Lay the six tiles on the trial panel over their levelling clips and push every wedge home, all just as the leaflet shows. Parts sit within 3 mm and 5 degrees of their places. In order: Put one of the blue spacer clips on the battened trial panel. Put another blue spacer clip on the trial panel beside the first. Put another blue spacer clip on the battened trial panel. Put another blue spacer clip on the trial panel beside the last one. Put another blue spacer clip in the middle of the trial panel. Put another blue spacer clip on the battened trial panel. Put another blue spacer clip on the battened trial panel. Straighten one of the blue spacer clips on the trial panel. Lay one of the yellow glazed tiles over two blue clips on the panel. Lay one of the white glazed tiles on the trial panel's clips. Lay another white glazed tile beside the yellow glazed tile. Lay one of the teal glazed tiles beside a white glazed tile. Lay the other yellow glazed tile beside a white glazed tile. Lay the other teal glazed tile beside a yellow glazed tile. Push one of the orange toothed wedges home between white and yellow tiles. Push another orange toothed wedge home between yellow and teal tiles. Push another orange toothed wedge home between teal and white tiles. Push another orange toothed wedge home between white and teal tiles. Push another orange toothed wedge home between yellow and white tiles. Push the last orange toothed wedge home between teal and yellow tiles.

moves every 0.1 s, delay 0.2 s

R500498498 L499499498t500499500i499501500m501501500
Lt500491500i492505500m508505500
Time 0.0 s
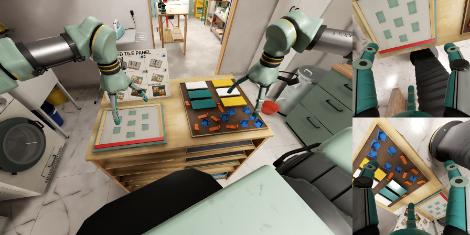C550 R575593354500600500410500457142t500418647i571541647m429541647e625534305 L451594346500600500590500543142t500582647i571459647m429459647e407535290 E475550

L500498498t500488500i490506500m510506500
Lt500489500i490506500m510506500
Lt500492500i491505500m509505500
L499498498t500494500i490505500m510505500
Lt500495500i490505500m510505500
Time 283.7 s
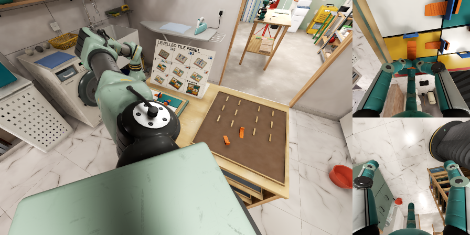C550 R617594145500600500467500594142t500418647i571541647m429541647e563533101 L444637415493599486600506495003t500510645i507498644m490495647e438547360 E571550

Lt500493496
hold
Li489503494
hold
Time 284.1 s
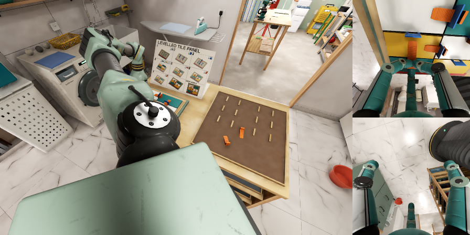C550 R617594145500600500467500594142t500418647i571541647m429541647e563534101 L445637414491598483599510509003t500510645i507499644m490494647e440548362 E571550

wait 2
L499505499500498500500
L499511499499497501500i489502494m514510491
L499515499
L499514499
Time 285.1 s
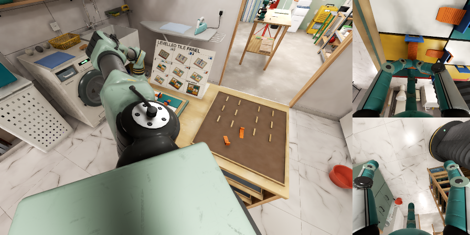C550 R617594145500600500467500594142t500418647i571541647m429541647e563534101 L445643414491598482599511512003t500510645i507499644m490494647e443550364 E571550

L499500500
hold
hold
hold
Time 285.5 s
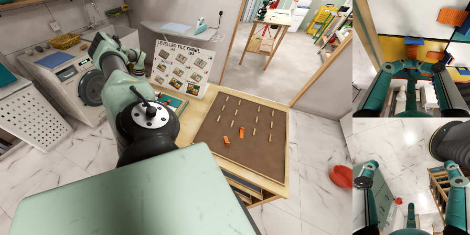C550 R617594145500600500467500594142t500418647i571541647m429541647e563534101 L445645414491598482599511512003t500510645i507499644m490494647e444551364 E571550

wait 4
L500498498
L500498498500501500500
L500499499
L500499500500501500500i488500494m513511491
L501499502
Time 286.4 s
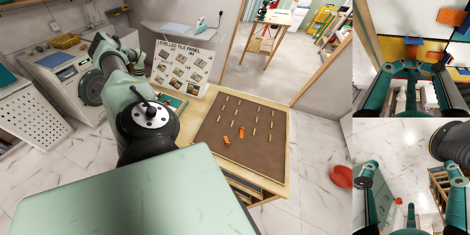C550 R617594145500600500467500594142t500418647i571541647m429541647e563534101 L445645414491598482599511511003t500510645i507499644m490494647e444551364 E571550

L502499504501501499500
L503501506503500498500
L503502507505500498500
L503503507507500497500
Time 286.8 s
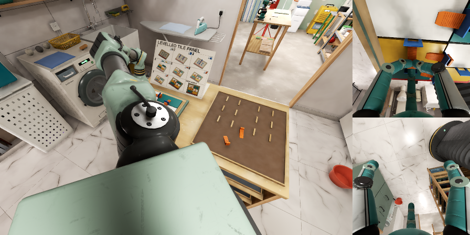C550 R617594145500600500467500594142t500418647i571541647m429541647e563534101 L446645415491598483599511510003t500510645i507499644m490495647e445552365 E571550

L503504507507500496500
L503503506506500497500
L502502505t500494497i492501496m511508493
Lt500498499i497500499m504503498
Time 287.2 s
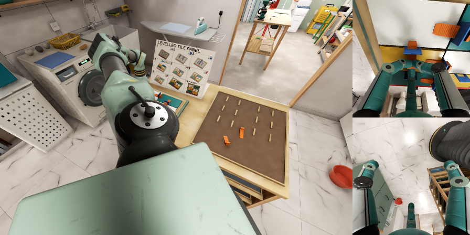C550 R617594145500600500467500594142t500418647i571541647m429541647e563534101 L448647419495599490599506511003t500510645i507499644m490495647e444552364 E571550

L500499500501501499500t500501500i501500500m499500500
L499497499504504497500t500502500i502499500m498499500
L499495498508507495500t500503500i503498500m497499500
Lt500504500i504497500m497498500
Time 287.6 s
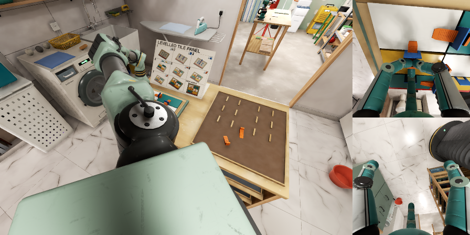C550 R617594145500600500467500594142t500418647i571541647m429541647e563534101 L448647420496600493599505510006t500511645i508499644m488494647e444552364 E571550

L499496498504503498500t500514501i513491501m489493499
Lt500520501i518487502m484490499
Li516488502m486492500
hold
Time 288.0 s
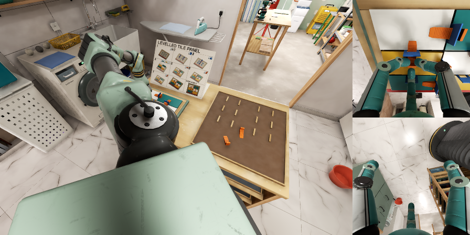C550 R617594146500600500467500594142t500418647i571541647m429541647e563534101 L448646420500600500600500504022t500520646i515494645m482490647e438551361 E571550

Lm497498500
Lt500501501i502498500
hold
hold
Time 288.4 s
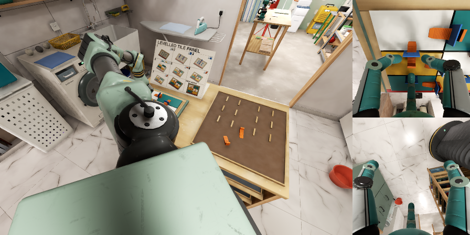C550 R617594145500600500467500594142t500418647i571541647m429541647e563533101 L448646420500600500600500504050t500533646i528484646m471484647e438551361 E571550

L499498499
L499498498
hold
hold
hold
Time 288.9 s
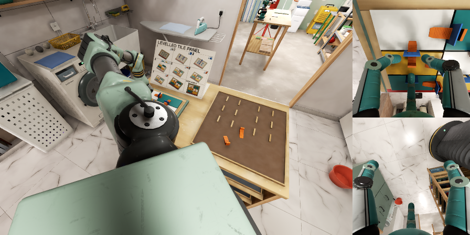C550 R617594145500600500467500594142t500418647i571541647m429541647e563534101 L448646420500600500600500504051t500534647i529483646m471483646e438551361 E571550

L503500505
L507502511
L510504516
L509504515
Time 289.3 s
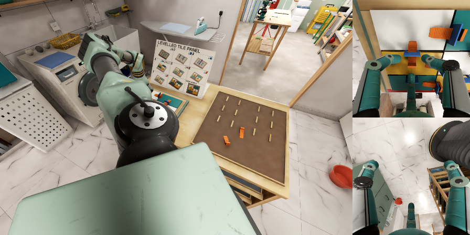C550 R617594145500600500467500594142t500418647i571541647m429541647e563534101 L449646421500600500600500504051t500534647i529483646m471483646e438551361 E571550

L507502512
L504500508
L502499504
hold
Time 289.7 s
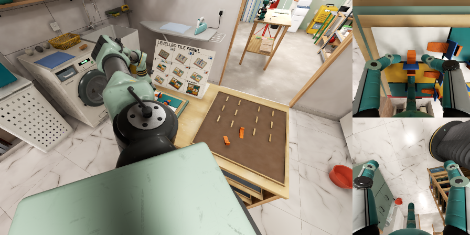C550 R617594145500600500467500594142t500418647i571541647m429541647e563533101 L452648426500600500600500504051t500534647i529483646m471483646e445554365 E571550

L500498500
hold
hold
L499499499
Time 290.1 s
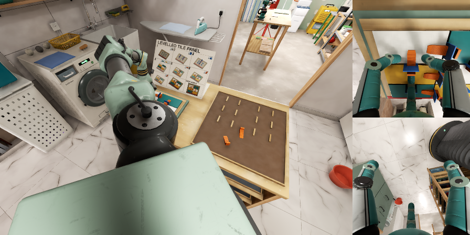C550 R617594145500600500467500594142t500418647i571541647m429541647e563534101 L452648427500600500600500504051t500534647i529483646m471483646e447554366 E571550

hold
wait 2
L499495498
L499491497e491499495
L503488494500499500500
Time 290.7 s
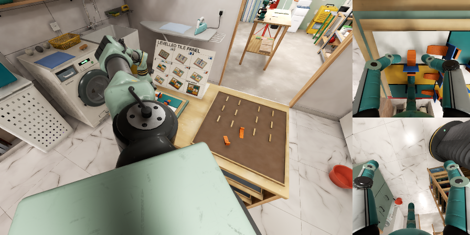C550 R617594145500600500467500594142t500418647i571541647m429541647e563534101 L452648427500600500600500504051t500534647i529483646m471483646e447554366 E571550

L509487491t500495500i497502500m503502500
L519484483500498500500t500487500i490506500m510506500
L530482475500497499500t500487499m510506500
L542485466500495499500t500494499i491505500m509505500
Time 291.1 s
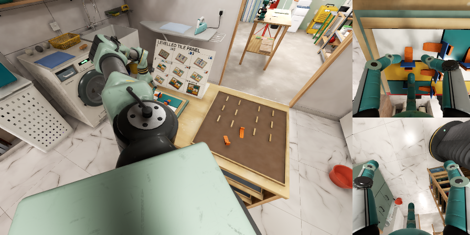C550 R617594145500600500467500594142t500418647i571541647m429541647e563533101 L454644425500600500600500505050t500533647i528483646m471484646e444553364 E571550

L551490460500494500500t500496500i496503500
L556495456500494500500t500498499i498501499m502501499e496493497
L558498455500494500500t500494498i495503497m505503497e500499500
L557499455499493499500t500499499i498501499m502501499
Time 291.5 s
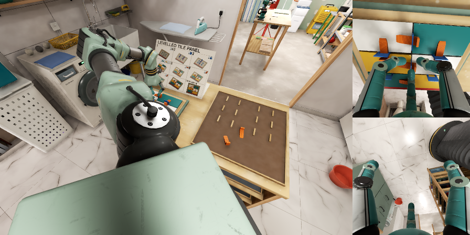C550 R617594145500600500467500594142t500418647i571541647m429541647e563533101 L470640413500600500599500511026t500521647i518490647m482490647e438547361 E571550

L558499455499493499500t500497499i495503498m505503498
L557499455499493500500t500495498i492504497m508504497
L557499455500494500500t500494498i491505497m509505497
L557499455500494500500t500504502i504498503m496497503
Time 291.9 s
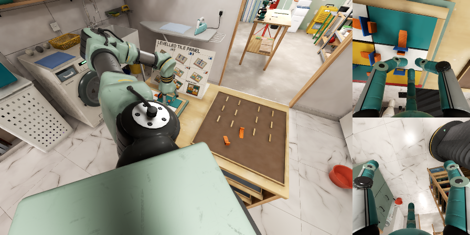C550 R617594145500600500467500594142t500418647i571541647m429541647e563534101 L489640399500600500598500518019t500518645i515491645m485491645e439547362 E571550

L557499455500493499500t500506503i507496504m493496504
L557499455499493499500
L557498455499493500500
L557499455500494500500
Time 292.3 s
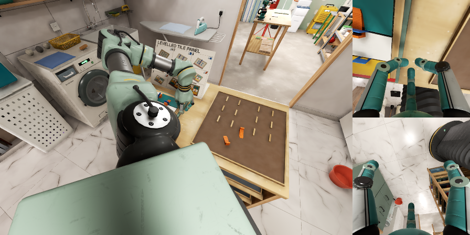C550 R617594145500600500467500594142t500418647i571541647m429541647e562534101 L513640381500600501596500527019t500519646i515492646m485491646e449550367 E571550

L558499455500494500500
L557499455500494500500
L557499455500493500500e564514509
L556499456500493499500
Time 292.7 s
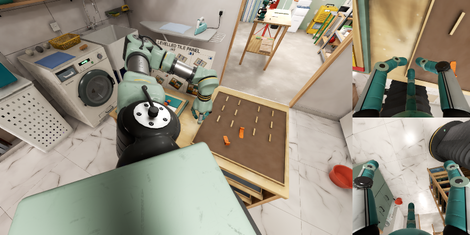C550 R617594145500600500467500594142t500418647i571541647m429541647e562534101 L531640367500600500594500534022t500520647i516490647m484490647e466555373 E571550

L555500457500494499500
L548505461500495500500
L540510467500496500500
L528512477500497500500
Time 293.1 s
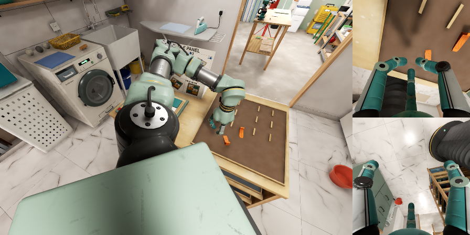C550 R616594145500600500467500594142t500418647i571541647m429541647e562534101 L552640351500600500591500541022t500520647i516490647m484490647e489560375 E571550

L518510486499498499500
L508505493
hold
hold
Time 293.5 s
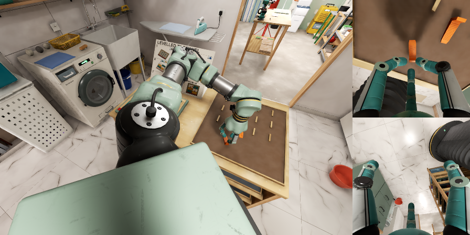C550 R616594145500600500467500594142t500418647i571541647m429541647e561534101 L565644341500600500589500545022t500520647i516490647m484490647e505565373 E571550

hold
hold
hold
hold
hold
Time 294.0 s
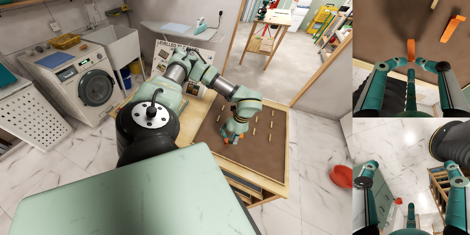C550 R616594145500600500467500594142t500418647i571541647m429541647e562534101 L566644340500600500589500545022t500520647i516490647m484490647e506565373 E571550

hold
L498500501
L498500502
hold
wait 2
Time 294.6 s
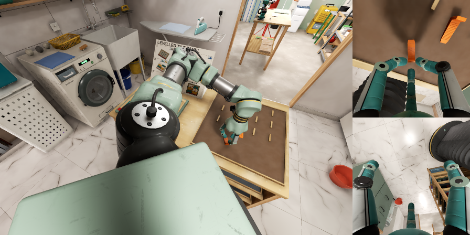C550 R616594145500600500467500594142t500418647i571541647m429541647e562534101 L565645341500600500589500545022t500520647i516490647m484490647e506565373 E571550

L499508498500499500500
L499517496500498500500t500496500i496502500m504502500
L499521497t500495500i496503500m504503500
L499516499t500495500i495503500m505503500
L499509500t500495500i495503500m505503500
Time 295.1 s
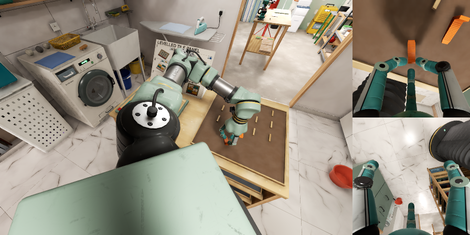C550 R616594145500600500467500594142t500418647i571541647m429541647e562534101 L565646341500600500589500546022t500520647i516490647m484490647e506567372 E571550

L498503499500499500500t500495500i495503500m505503500
Lt500495500i495503500m505503500
L499499500t500497498i495503497m506503497
Lt500492495i487506492m514508491
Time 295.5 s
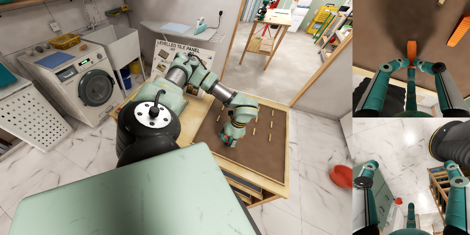C550 R616594145500600500467500594142t500418647i571541647m429541647e562534101 L565652340500600500588500547010t500513647i511494647m489493647e507569372 E571550

L499499500t500486491i481509486m520511485
L498494501t500488493i484506490m518510487
L494487502500501500500t500492496i489500495m514509490
L485475506500502500500m514510490
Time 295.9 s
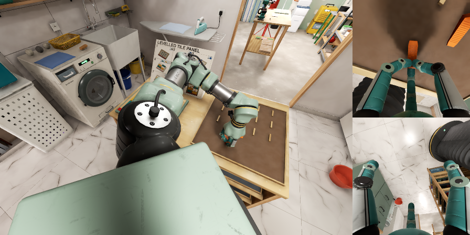C550 R616594145500600500467500594142t500418647i571541647m429541647e562534101 L565652340500600500588500548003t500510645i508499645m491494647e507569372 E571550

L473467510500503500500i489499495m514511490
L457465517499505500500t500493496i489499495
L443470523498507501500
L433480527498508501500i489498495m514512490
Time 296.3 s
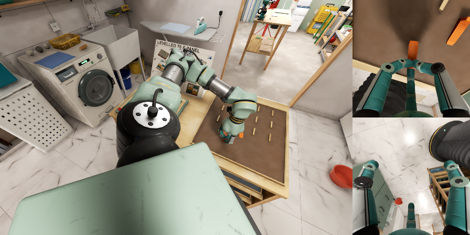C550 R616594145500600500467500594142t500418647i571541647m429541647e561534101 L561645342500600500589500546003t500509645i507499644m491493646e501565373 E571550

L430489528498508501500t500492496i488498495m515513489
L428496529498508501500t500493496i489497495m514512490
L428498529498508501500
L427499529498509501500m514513489
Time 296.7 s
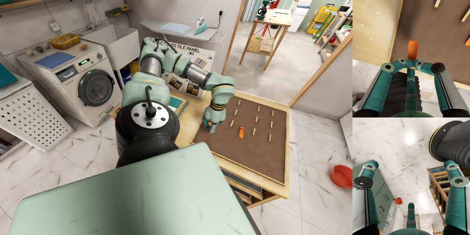C550 R616594145500600500467500594142t500418647i571541647m429541647e562534101 L542637349500600498592501539003t500509645i507499644m490494646e476557375 E571550

L428499529498509501500e436481475
L428499529498508501500i489496496m515513489e441483471
L428499528498508501500
L427499528498508501500
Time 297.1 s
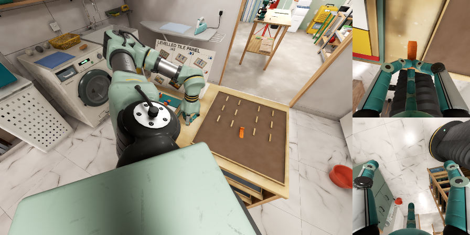C550 R617594145500600500467500594142t500418647i571541647m429541647e562534101 L513637361498600495596503527003t500509645i507498644m490494646e449550367 E571550

L429499528498509501500i489496496m516514488
L436499525498508501500e469485474
L446499522499507501500
L461500515499505500500
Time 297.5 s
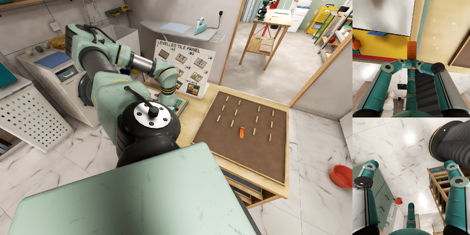C550 R617594146500600500467500594142t500418647i571541647m429541647e563534101 L487637372496600493598505517003t500509645i507498644m490494646e431543356 E571550

L474502510
L488502505
Li490495497m515514488
hold
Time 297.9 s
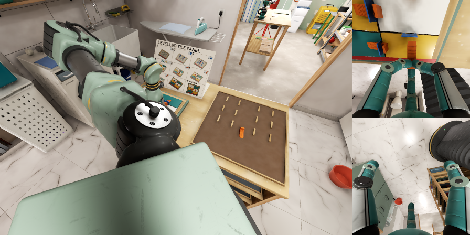C550 R617594146500600500467500594142t500418647i571541647m429541647e563533101 L471637378496600491599505510003t500509645i507498644m490494646e425540350 E571550

L499499499
Li489505493m514508491
hold
hold
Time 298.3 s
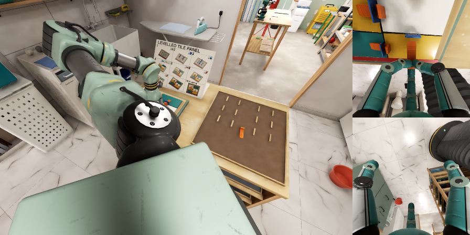C550 R617594145500600500467500594142t500418647i571541647m429541647e563533101 L470638379496600491599505510003t500509645i507497644m489494646e425540349 E571550

L499499499500501500500i489503494m514509492
hold
hold
hold
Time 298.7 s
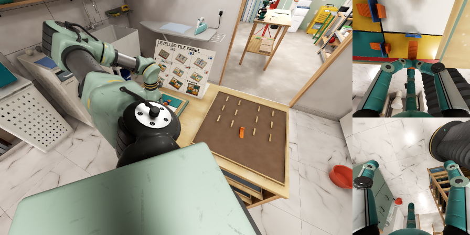C550 R617594146500600500467500594142t500418647i571541647m429541647e563533101 L470638378495600491599505510003t500509645i507499644m490494646e425540349 E571550

hold
Lt500492496i489502494m513510491
L500499499
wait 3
L500504500499498500500i489501495
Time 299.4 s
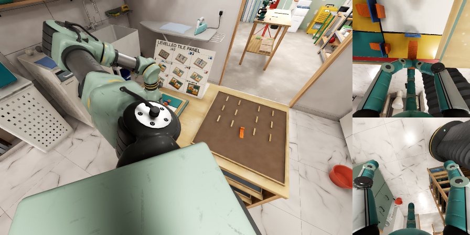C550 R617594145500600500467500594142t500418647i571541647m429541647e563533101 L470638378495600491599505509003t500509645i507499644m490494646e425540350 E571550

L500510500499497501500
L500515500
L499515500
L499512500
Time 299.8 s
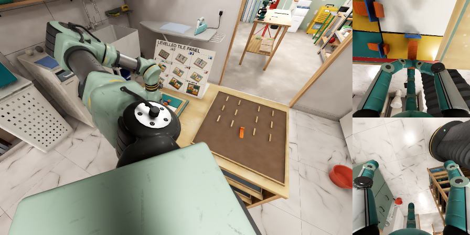C550 R617594146500600500467500594142t500418647i571541647m429541647e563533101 L470640378495599490599506511003t500509645i507499644m490494646e426540351 E571550

L499509500
L500505500i488500494m513511491
L500503500
L500500501
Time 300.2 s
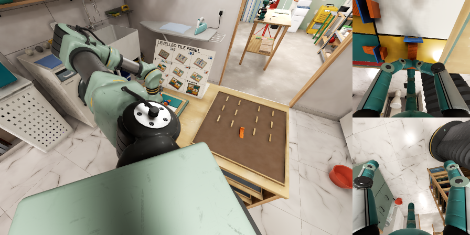C550 R617594145500600500467500594142t500418647i571541647m429541647e563533101 L470645378495599490599507512003t500509645i507499644m490494646e428542352 E571550

L500500502
L501499503
L502500504
L503500507501500499500
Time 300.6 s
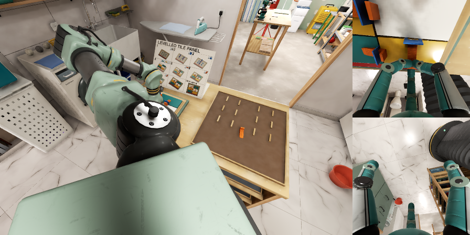C550 R617594146500600500467500594142t500418647i571541647m429541647e563533101 L470645379495599490599507512003t500509645i507499644m490494646e428543353 E571550

L504501509e503505503
L504501510502500499500e503506503
L505502509502500499500e503505503
L503501508502500499500e503503503
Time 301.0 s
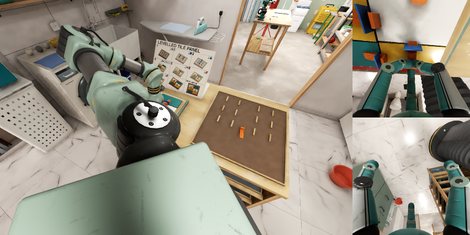C550 R617594145500600500467500594142t500418647i571541647m429541647e563533101 L472646382495599491599506512003t500509645i507499644m490494646e429544354 E571550

L502501506t500494497i492501496m510509494e502503502
Lt500498499i497500499m503503498e501502501
L500500500501501499500t500501500i501500500m499500500
L499497499504504498500t500502500i502499500m498499500
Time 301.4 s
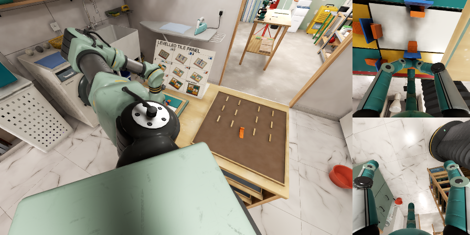C550 R617594145500600500467500594142t500418647i571541647m429541647e563533101 L473647385496600493599504512003t500510645i507499644m490494646e430546355 E571550

L499495498507507496500t500503500i503498500m498499500
L499495498506507496500t500504500i504497500m497498499
Lt500513500i512491501m490494499
Lt500520501i518487502m484491500
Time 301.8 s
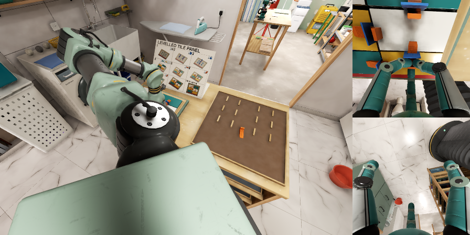C550 R617594145500600500467500594142t500418647i571541647m429541647e563533101 L473646385499600498600501506009t500512645i509498644m487492647e429545354 E571550

Li516488502
Lt500510501i511492501
hold
hold
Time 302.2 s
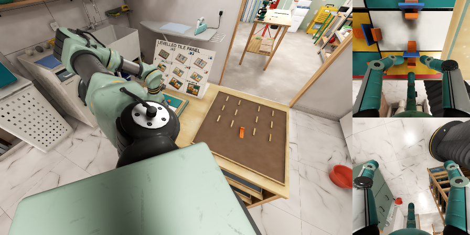C550 R617594146500600500467500594142t500418647i571541647m429541647e563533101 L473646385500600500600500504045t500531646i525486646m473484647e427545353 E571550

L504501505t500501500
L508503511
L511504516
L508504516
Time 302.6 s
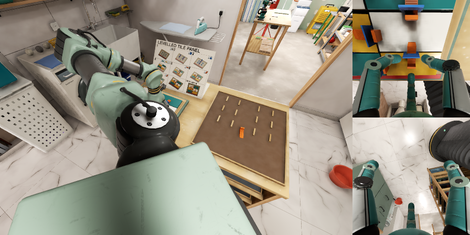C550 R617594146500600500467500594142t500418647i571541647m429541647e563533101 L474646386500600500600500504051t500533646i529483646m471483647e428545353 E571550

L505502513
L503501508
L501499504
L501499502
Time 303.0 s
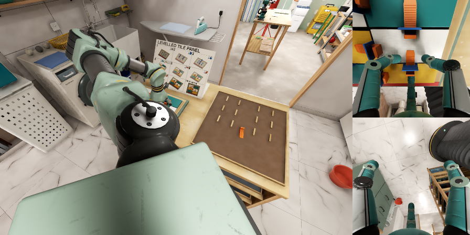C550 R617594145500600500467500594142t500418647i571541647m429541647e562533101 L477648391500600499600500504051t500534646i529483646m471483647e432547357 E571550

hold
L500499500
hold
hold
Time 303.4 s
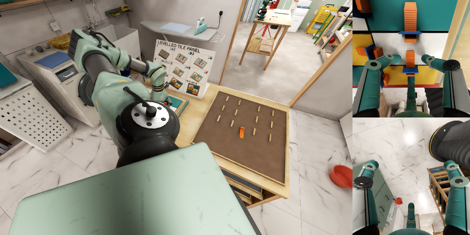C550 R617594145500600500467500594142t500418647i571541647m429541647e563533101 L478648393500600500600500504051t500534646i529483646m471483647e433547358 E571550

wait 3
L499495498
L498491498
L499488498500499500500
L501487498500497500500
L509484496500491500500
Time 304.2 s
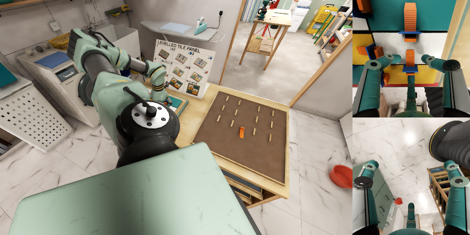C550 R617594145500600500467500594142t500418647i571541647m429541647e563533101 L478647392500600500600500504051t500534646i529483646m471483647e433546357 E571550

L518482494500484500500t500496500i497502500m504502500
L530485491500475500500t500488500i490506500m511506500e509505507
L540491489500466500500e516509512
L549496487500459500500i493504500m507504500e523514517
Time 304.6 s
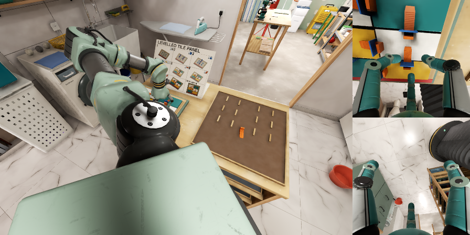C550 R617594145500600500467500594142t500418647i571541647m429541647e563533101 L480642391500600500599500511051t500534646i529483646m471483647e432545357 E571550

L553498485500455500500t500497499i495503499m506503498e530514520
L554498485500453500500t500497500i498501500m503502500e534513521
L554499484500453500500t500498500i498501500m503502499e538511521
L554499484500453500500t500495499i495503498m506504498
